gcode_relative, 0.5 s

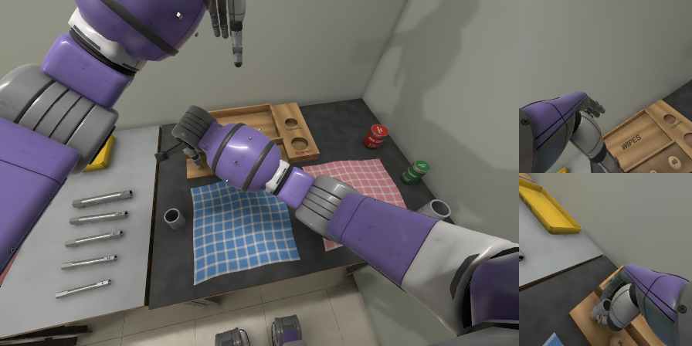R 546 95 66, 1 0 -100, 95 33 0, 17, tips 15 32 123, 21 63 125, 4 64 125, -12 59 122. L 579 -53 348, 0 0 -100, -100 0 0, 96, tips 15 12 123, 21 -106 124, 4 -106 125, -13 -107 122. Base. Head -11 56. Camera 131 -14 556, 55 -11 -83, -20 -98 0

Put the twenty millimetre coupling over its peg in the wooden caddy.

T1 G91 G1 X-2.3 Y-0.3 Z-10.4 A0.0 B0.0 C0.0 S2.0
T1 M100 (thumb) -1.0 -1.8 0.9
T1 M100 (index) -0.2 1.2 0.9
